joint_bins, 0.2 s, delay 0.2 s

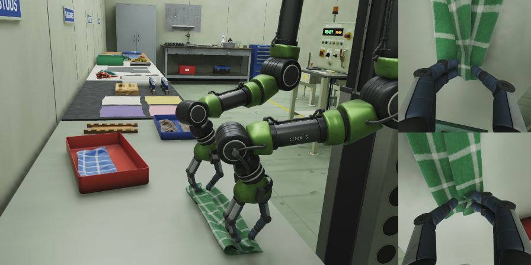R joints -19 -2 82 8 -111 16, 372 -113 855, 12 0 -99, 99 6 12, 23, tips 0 -21 145, 12 19 146, -12 19 146. L joints -12 -9 88 9 -112 16, 334 155 853, 11 1 -99, -99 -5 -11, 23, tips 0 21 146, 12 -20 146, -12 -19 147. Torso joints 820. Base. Camera 618 836 1316, -22 -93 -29, -97 22 4

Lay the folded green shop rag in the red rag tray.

127 125 132 129 128 130 46 128 128 128 128 128 128 128 128 128 127 125 130 128 128 129 44 128 127 128 128 128 128 128 128 128 128 128 128 128
